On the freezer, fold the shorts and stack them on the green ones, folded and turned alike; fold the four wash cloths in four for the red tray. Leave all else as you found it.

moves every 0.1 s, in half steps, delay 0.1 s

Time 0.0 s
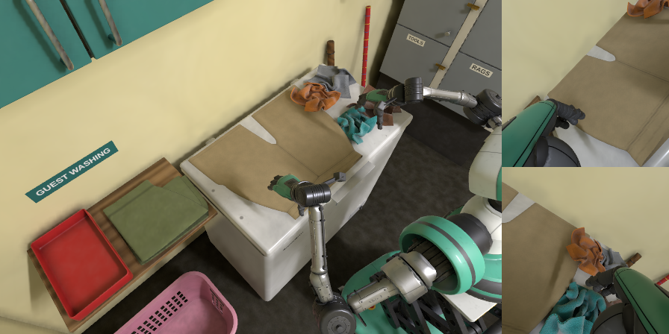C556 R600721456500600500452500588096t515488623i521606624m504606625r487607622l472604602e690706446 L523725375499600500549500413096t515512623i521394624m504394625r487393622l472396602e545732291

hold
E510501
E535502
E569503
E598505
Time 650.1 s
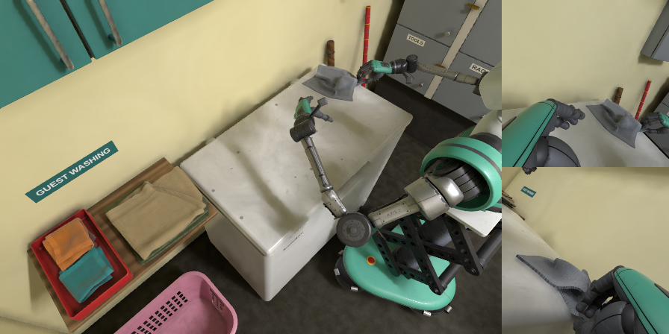C556 R623764553435576503424435503006t515538623i521558625m504560625r487557622l472559609e727725494 L555717462568557545552505415096t515512623i521394624m504394625r488394622l472396602e566719345

Rt505535479i499479490m500489495r500498500
Rr500498500l500498500
Ri498478490m501492497
Rt507531481r500498500l500498500
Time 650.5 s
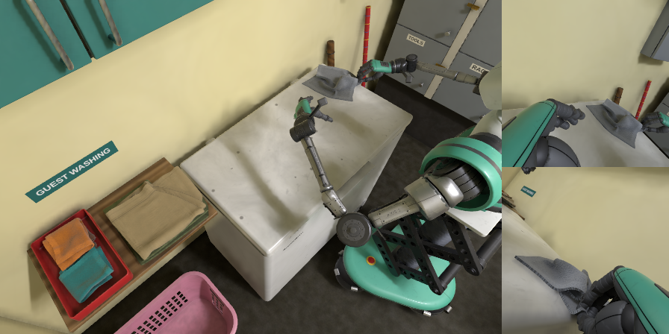C556 R623764553436576502424436503000t513546621i518557625m503555623r487554622l472556609e726725494 L555717462568557545552505415096t515512623i521394624m504394625r488394622l472396602e566719345

Ri501477490m501492497
Rt506532480i499477489m501491496
Ri499476489r500499500l500499500
Rr500499500l500499500
hold
Rl500499500
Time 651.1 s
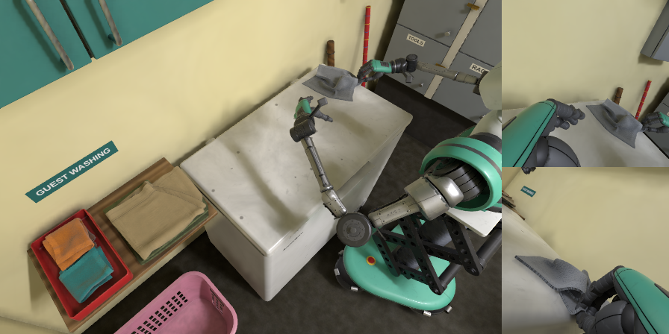C556 R623764553436576502424436503000t515546621i521557625m505555623r487552622l472553609e726725494 L555717462568557545552505415096t515512623i521394624m504394625r488394622l472396602e566719345

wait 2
R498486499501500496500m500491496
R498476496500500490500
R498470496499502489500t506533480
R497470497499502489500i498476489r500499500
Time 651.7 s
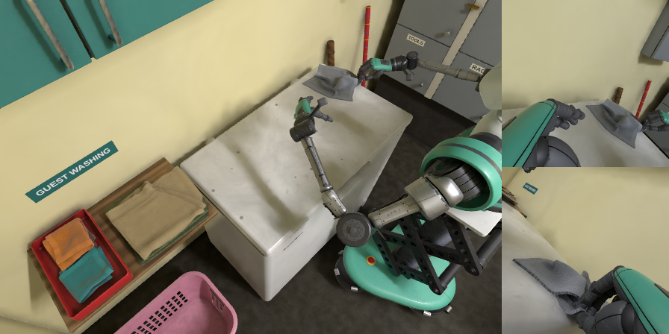C556 R623761553440580502420440504000t515546621i521557625m505555624r487552622l472553609e729722496 L555717462568557545552505415096t515512623i521394624m504394625r488394622l472396602e566719345

R497470497500502490500m500490496
R497472497500502490500
R500482497t505533479l500499500
R501494498500500497500i497475488
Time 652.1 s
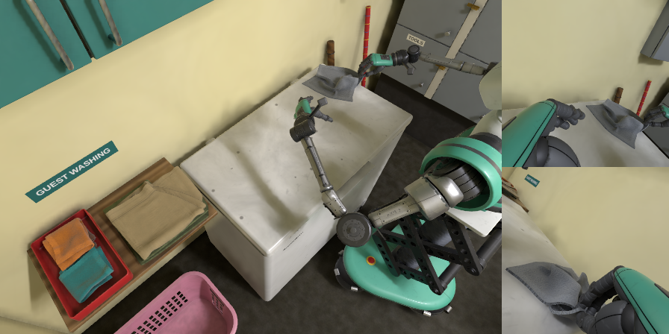C556 R622756552445584503417445505000t516546622i522557626m505555624r487551622l472553609e730717498 L555717462568557545552505415096t515512623i521394624m504394625r488394622l472396602e566719345

Rm500490495
Rr500499500
hold
R500496500 Lt500499500r500501500l500501501
R494482498500500497500 Lt500493502i500504501m500502500
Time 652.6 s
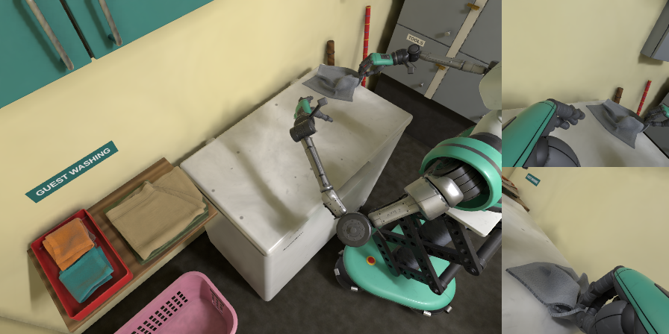C556 R623755552446584503416445505000t516546622i523556626m504554624r487550622l472552609e731716498 L555717462568557545552505415096t515512623i521394624m504394625r488394622l472396602e566719345

R491468495501502493500 L502500501501500498500t500498501i500502501r500502500
R488460493500502490500e504462517 Lt500492502i500503501m500502500r500503500l500502501
R489458491500500490500 L503502500501498496500t500498500i500502500m500502500r500502500
R489458491500500490500 Lt500497501i500503501m500501500r500503500l500502501
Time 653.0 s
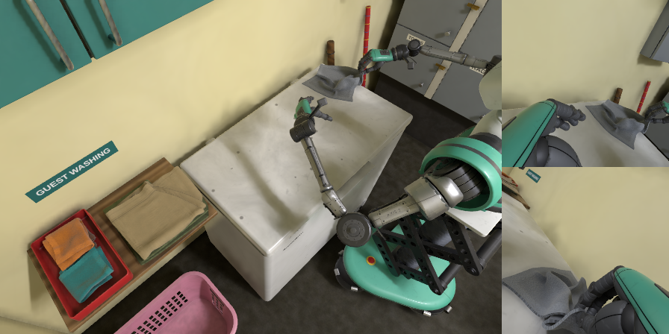C556 R620748551451587504413451505000t516546622i523556626m504554624r487550622l472552609e731710501 L555717463569556546553505415094t515506625i521398625m504396625r488397622l472398604e566719345

R489460491499502492500 L503502503501500498500t500489502i500507501m500503500r500504500l500503502
R486460491499502492500 L503500503501500498500t500499500i500502500m500505500l500501500
R485458490499500492500 L503500503503500497500t500496501i500503501m500502501r500504500l501503502
R486458489499500492500 L503500503t501483501i500509501m500506501
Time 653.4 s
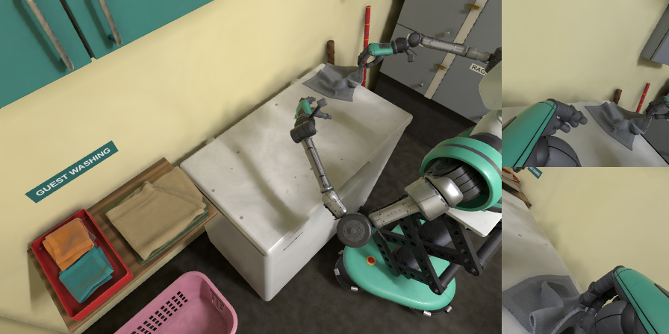C556 R618740549456590504411456506000t516546622i523556626m504554624r487550622l472552609e731706502 L556718463570554547553505415084t515501626i521403626m504400625r488401622l472400605e566720345

R486458489498500493500 L503502503501500498500t500501499i500502499m500504500r500503500l500499500
R486458489498500493500 L504502501500498497500i500498498m500503499l500501500
R486458489499502494500 L504502501501498496500t500510497i500497498m500503499r500503500l500502501
R486458486499502494500e491472508 Lt500503499m500501500l500504502
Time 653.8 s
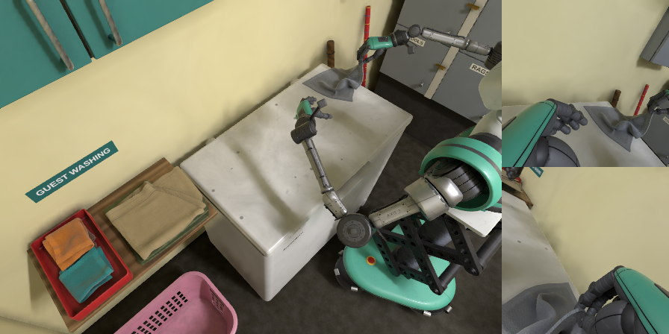C556 R615731546461592502408461507000t516546622i523556626m504554624r487550622l472552609e728700505 L557718464571552548554504416081t515501625i521405625m504404625r488404622l472402606e567721345

R484456484498500493500 L503500503503502497500t501486501i500509501m500505500r500503500l500504502
R486456483498500493500 L503502503t500498500i500502500m500503500l500499500
R486458483498500493500 L503502503500500497500t500490500i500506500m500503500r500503500l500502501
R484458482498502493500 L506502502501500496500t499505499i500499500r500501500
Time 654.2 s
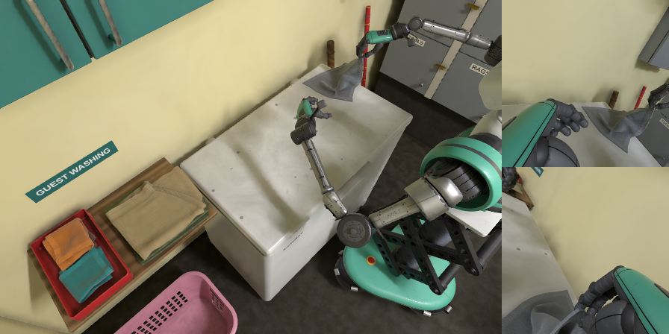C556 R612722543466594501406466508000t516546622i523556626m504554624r487550622l472552609e726695506 L557718464572550548553504415070t515494625i521410626m504408625r488408622l472405607e567722346

R484456482498502493500 L506500502t500496500i500503500m500503500r500503500l500504502
R485456480498500493500t505533479 L505502504503500497500t501486499i500509500m500507500
R485456480499500494500 L505502504t500502500i500499500m500501500r500503500l500503501
R484458479498500496500 L505502504501502496500t500493499i500504500m500504500r500502500
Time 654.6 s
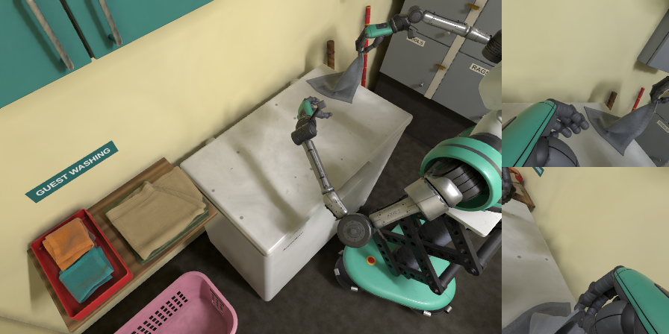C556 R608712538470595500405470509000t516546622i523556626m504554624r487550622l472552609e722690507 L559719465573548548553504415056t516486625i521416626m504413625r488411622l472409609e568723346

R485458477498500496500 L505500504t499506500i500498500m500501500r500503500l500503501
R487460479498500496500e482474503 L505502504501500496500
R485460477497500497500 L506502502t500504500i501500500m500502500r500503500l500501500
R488460477497500497500 L506502502503500497500i500501500
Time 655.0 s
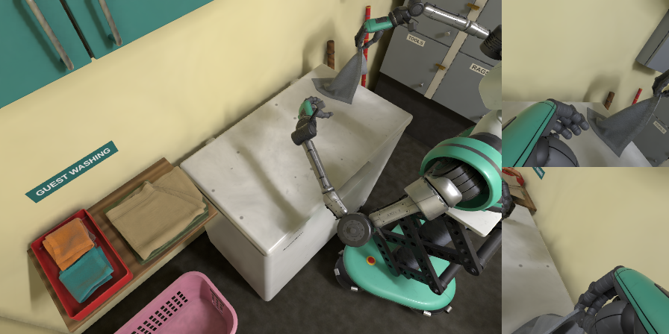C556 R605704534473596498404473510000t516546622i523556626m504554624r487550622l472552609e718686507 L560719466575545548553503415061t515491625i521415626m504414625r488414622l472412609e568724347

R488462477 L506502505503502497500t500499500m500502500r500502500l500501500
R489462478498500499500 L506502505501500496500t500496500i500501500l500502500
R491464477 L506500505501500496500t501487499i500506500m500504500r500502500l500503500
R490464474497500500500 L507500504503500497500t500499500i500500499m500501500
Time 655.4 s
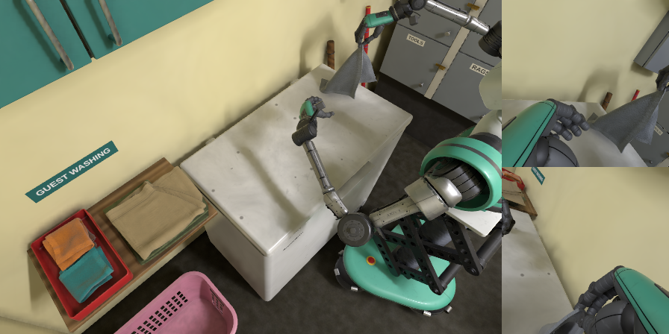C556 R603696529474596497404474510000t516546622i523556626m504554624r487550622l472552609e715682508 L561720467577543548552503415054t515486625i521417626m504417625r488416622l472414609e569725348

R492464472497500500500 L507500504503500497500t500491499i500506499m500504499r500502500l500502500
R493464471 L507502504503500497500t499505500i500499500m499500500
R493464471498500499500 L506502505501500496500t500503500i500501500m500501500r500502500
R494466469 L508502506501500496500i500499500
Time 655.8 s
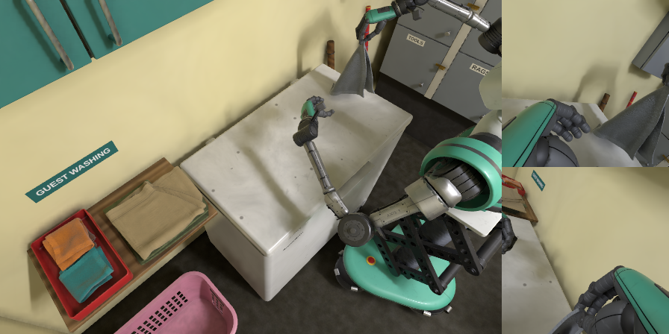C556 R601689522474596495404475510000t516546622i523556626m504554624r487550622l472552609e713679507 L562720468578540549552503415051t515485624i521419625m504419625r488418622l472416609e570726348

R496466468498500499500 L508502506503500497500t500501500i500501500m500501500r500502500l500502500
R496466468497500500500 L509502505503500497500
R496466468497500500500e494478498 L509502505502500494500r500502500
R497468466 L509502505502500494500t500494500i500503500m500501500
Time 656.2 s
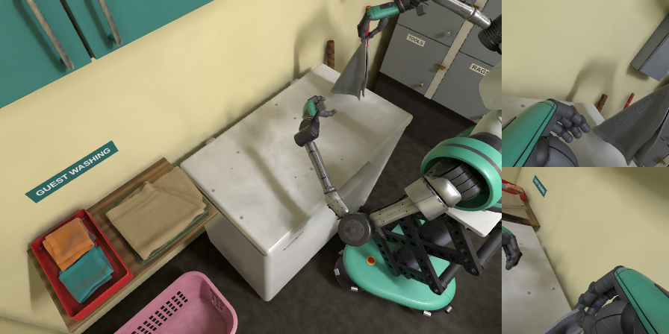C556 R600681515474596494404475511000t516546622i523556626m504554624r487550622l472552609e712676507 L564720469579537549552502415052t515487624i521420625m504420625r488420622l472418609e571728349

R498468465498500499500 L508502506503500497500t500498500i500502500m500502500l500501500
R498468462 L509500508503500497500t500492499i500504500m500502500
R498468462498500499500 L509500508503500497500t500501500i500501500m500502500r499502500l500502500
R499470463 L511502506502500494500t500501500
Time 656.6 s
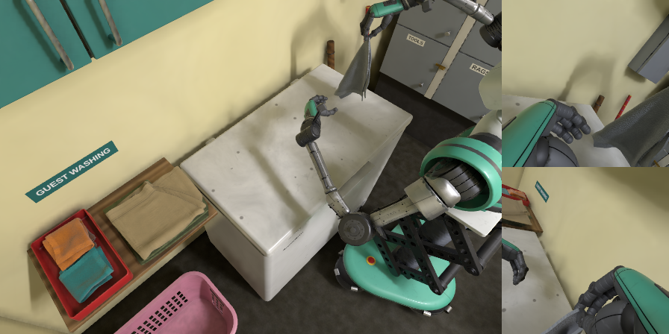C556 R600676508475597493404476511000t516546622i523556626m504554624r487550622l472552609e711673507 L566721471580534550552502415044t515481624i521423625m504422625r488421622l472419609e571729350

R501472464497500500500 L509502505i500499500r500501500
R501482477 L505500504
R499492492500500500500 L502498501501500498500
hold
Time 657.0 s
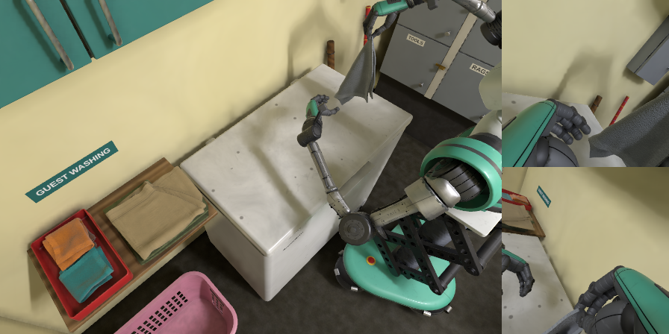C556 R600671502475596492404476511000t516546622i523556626m504554624r487550622l472552609e709670506 L567721472581531550552502415046t515483624i521423625m504423625r488422622l472420609e572730351

L500500500
hold
hold
L498500499
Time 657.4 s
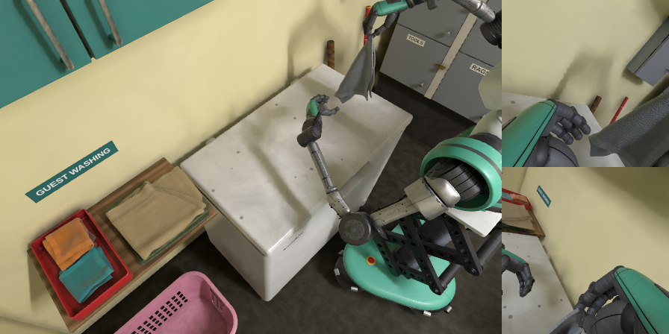C556 R599671503475597492404476511000t516546622i523556626m504554624r487550622l472552609e709670506 L567721472581531550552502415046t515483624i521423625m504423625r488422622l472420609e572730351

hold
hold
hold
hold
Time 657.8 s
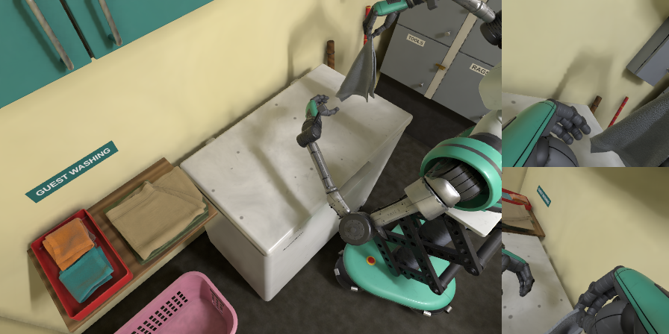C556 R599671503475597492404476511000t516546622i523556626m504554624r487550622l472552609e709670506 L567721472581531550552502415046t515483624i521423625m504423625r488422622l472420609e572730351

hold
hold
hold
hold
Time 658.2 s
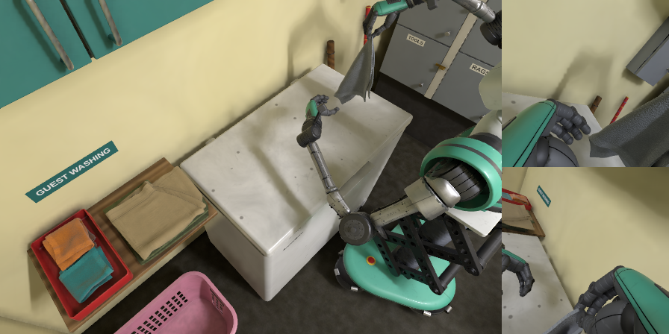C556 R599671503475597492404476511000t516546622i523556626m504554624r487550622l472552609e709670506 L567721472581531550552502415046t515483624i521423625m504423625r488422622l472420609e572730351

hold
hold
hold
hold
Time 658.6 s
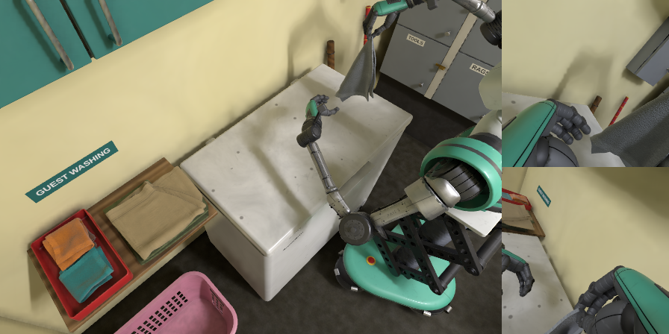C556 R599671503475597492404476511000t516546622i523556626m504554624r487550622l472552609e709670506 L567721472581531550552502415046t515483624i521423625m504423625r488422622l472420609e572730351

hold
hold
hold
hold
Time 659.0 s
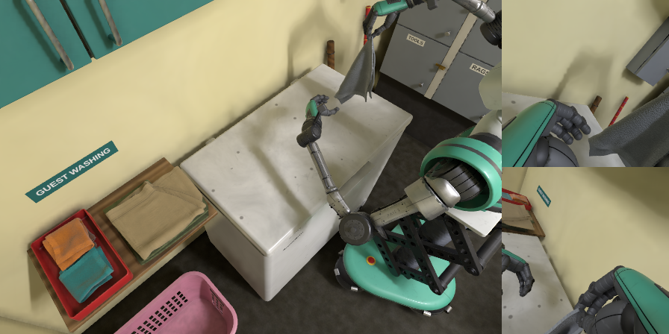C556 R599671503475597492404476511000t516546622i523556626m504554624r487550622l472552609e709670506 L567721472581531550552502415046t515483624i521423625m504423625r488422622l472420609e572730351

hold
hold
hold
hold
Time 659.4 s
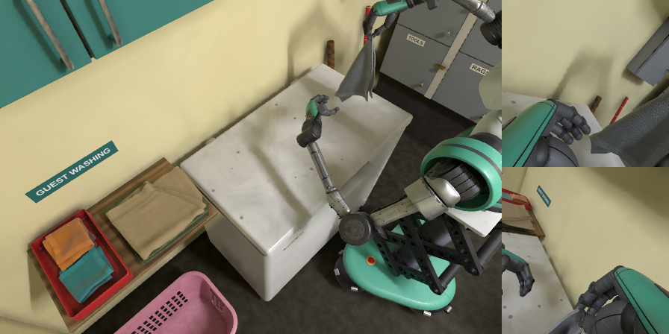C556 R599671503475597492404476511000t516546622i523556626m504554624r487550622l472552609e709670506 L567721472581531550552502415046t515483624i521423625m504423625r488422622l472420609e572730351

hold
hold
hold
hold
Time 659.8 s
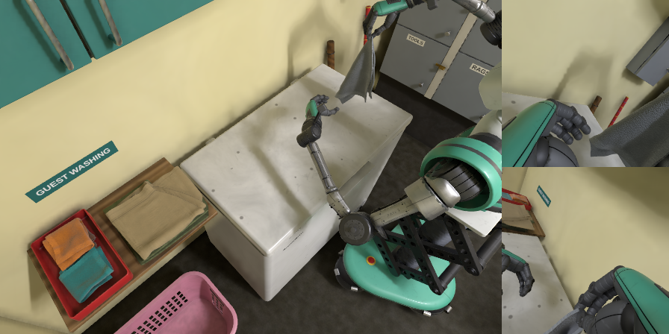C556 R599671503475597492404476511000t516546622i523556626m504554624r487550622l472552609e709670506 L567721472581531550552502415046t515483624i521423625m504423625r488422622l472420609e572730351

hold
hold
hold
hold
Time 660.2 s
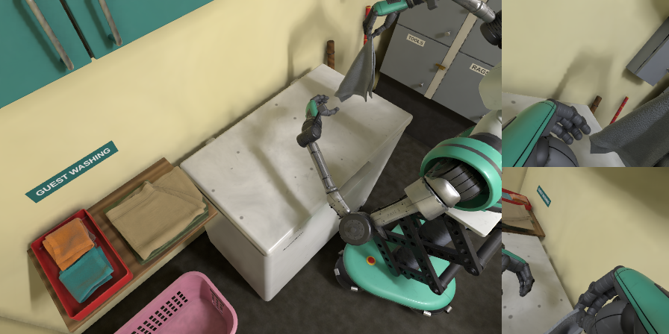C556 R599671503475597492404476511000t516546622i523556626m504554624r487550622l472552609e709670506 L567721472581531550552502415046t515483624i521423625m504423625r488422622l472420609e572730351

hold
hold
hold
hold
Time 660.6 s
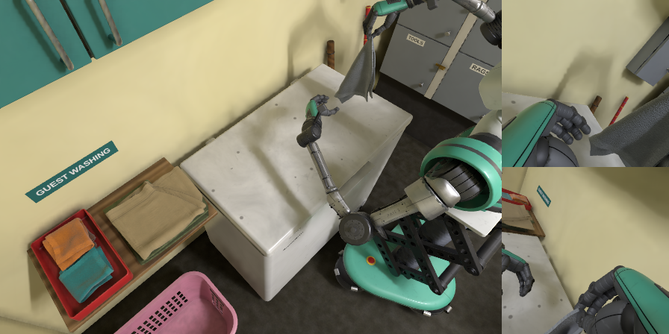C556 R599671503475597492404476511000t516546622i523556626m504554624r487550622l472552609e709670506 L567721472581531550552502415046t515483624i521423625m504423625r488422622l472420609e572730351

hold
hold
hold
hold
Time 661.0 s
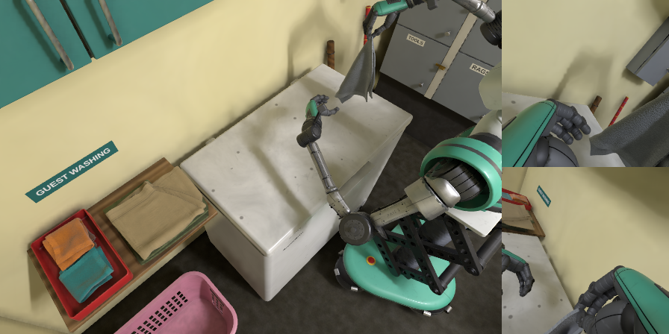C556 R599671503475597492404476511000t516546622i523556626m504554624r487550622l472552609e709670506 L567721472581531550552502415046t515483624i521423625m504423625r488422622l472420609e572730351

hold
hold
hold
R500500500500508500500 L501502498500498500500
R499500502499514502500 L500504500501496498500r500501500
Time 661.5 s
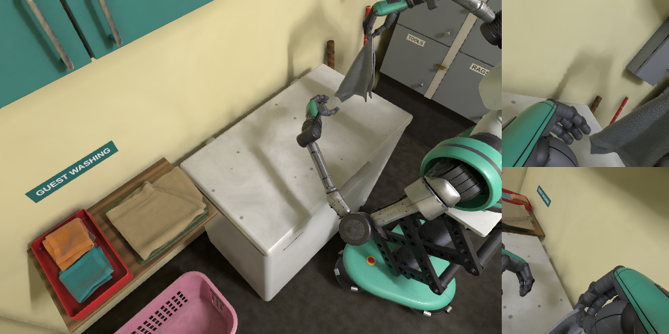C556 R599671503475597492404476512000t516546622i523556626m504554624r487550622l472552609e709670506 L567721472581531550552502415046t515483624i521423625m504423625r488422622l472420609e572730351

R497498503499516502500 L500504500
R497498503500518500500 L502504501501498498500
R497500503500518500500 L500504503501496498500
R497500503500518500500 L500506503501496498500t500499500l501501500
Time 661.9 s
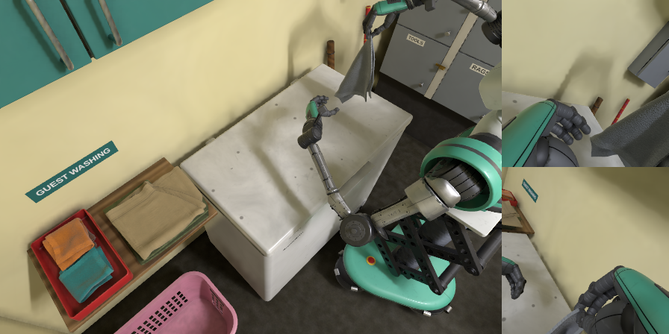C556 R599671503474596495406476524000t516546622i523556626m504554624r487550622l472552609e710669506 L567722472580529553554502416046t515483624i521423625m504423625r488423622l472420609e573731350

R499498502500518500500 L502506501503496497500i500501500m500501500
R497498500500516500500e503488497 L502504501
R497498503500516500500 L502504501501498498500
R497498503500518500500 L500504503501496498500r500501500
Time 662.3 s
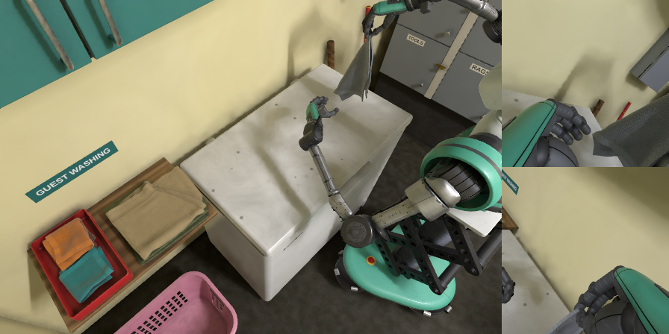C556 R598671504473596498410476536000t516546622i523556626m504554624r487550622l472552609e710666505 L567723472579527555556502417044t515483624i521424625m504423625r488423622l473421609e574732350

R499500502500518500500 L500506503501496498500
R499500502500518500500 L502504501501496498500
R497498503499518502500 L502504501501496496500
R497498503499518502500 L500504503l500501500
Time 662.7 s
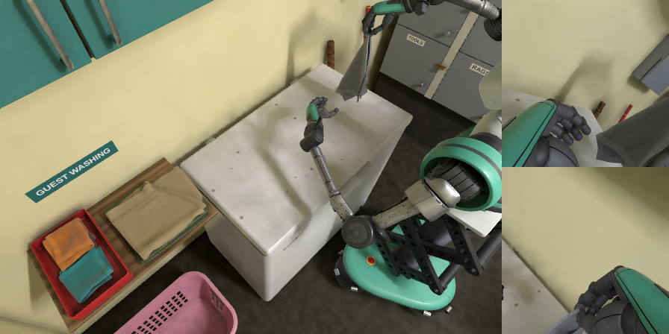C556 R598671505473596501415476547000t515547622i523556626m504554624r487550622l472552609e709665505 L567724473578526557559502419044t515483624i521424625m504423625r488424622l473421609e575733349

R497498503500518500500 L500506503501498498500t500495500i500503500m500501500
R497500503500518500500 L500506503501496498500t500499500i501500500m501500500
R499500502500518500500 L502504501501496498500i500501500m500501500
R497498500500516500500 L500504500501498498500m500501500r500501500l500501500
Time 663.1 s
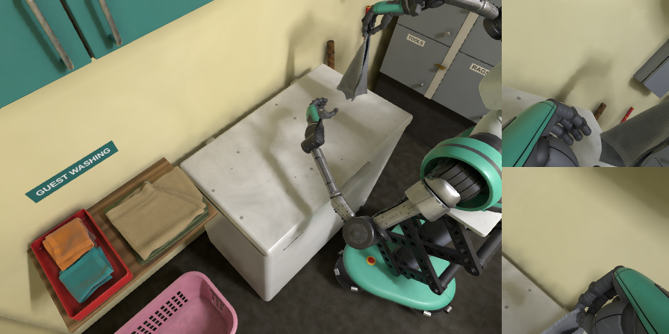C556 R597671506473596504423476558000t515547622i523556626m504554624r487550622l472552609e707663504 L567725474577524559561502421041t515480624i521425625m504424625r488424622l473422609e576734349

R497498500500516500500 L500506500501498498500
R497500503500518500500e494486495 L500506503501496498500
R497500503500518500500 L500504503501496498500
R497496503502518501500 L502504501503496497500t500499500
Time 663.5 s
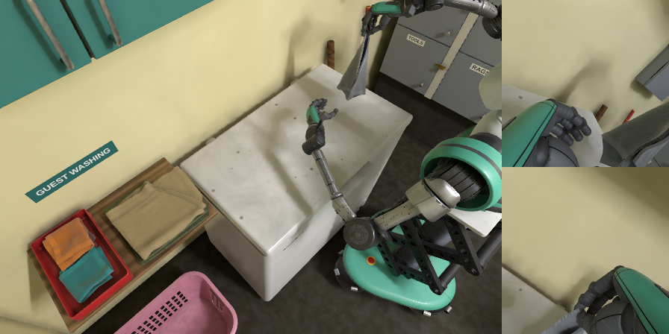C556 R596671506473596507431476568000t515547622i523556626m504554624r487550622l472552609e705660503 L567727474576522561563502422042t515481624i521425625m504425625r488424622l473423609e577735349

R497500503500518500500 L502506501
R497498503500516500500 L502504501501496498500
R497498503500516500500 L500504503501496498500
R497500500500516500500 L502504501501498498500
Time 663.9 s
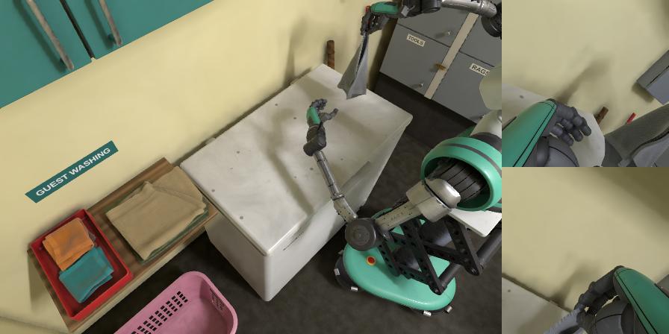C556 R596671507474596510440476576000t515547621i523556626m504554624r487550622l472552609e702659502 L567728475574520564565502424041t515481624i521425625m504425625r488424622l473423609e578736348

R498500499500510500500 L500502500501498498500
hold
hold
hold
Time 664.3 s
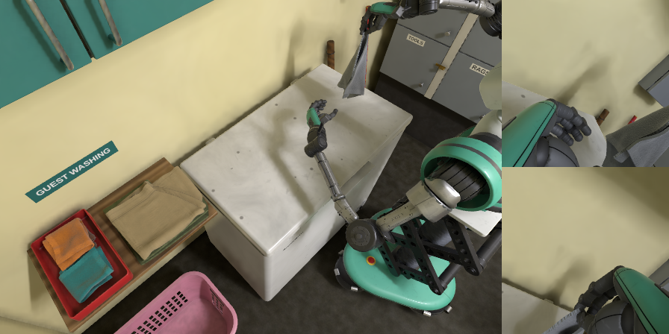C556 R596671507475596512445476580000t515547621i523556626m504554624r487550622l472552609e701658502 L567728475574519565566502424041t515481624i521425625m504425625r488424622l473423609e579736348

R500498500
L500500500
hold
hold
